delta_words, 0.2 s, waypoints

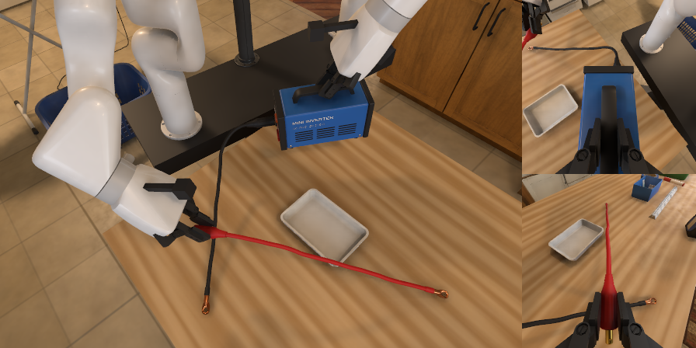R -143 562 299, 71 68 -16, -22 0 -98, 20. L 116 454 556, -50 86 -4, -10 -2 99, 20. Camera 1492, -4 80 59, 100 5 0

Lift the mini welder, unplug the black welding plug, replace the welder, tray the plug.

R right 0 tipaway 0 close 20 L right 52 up 18 near 6 cw 10 tipleft 2 close 19
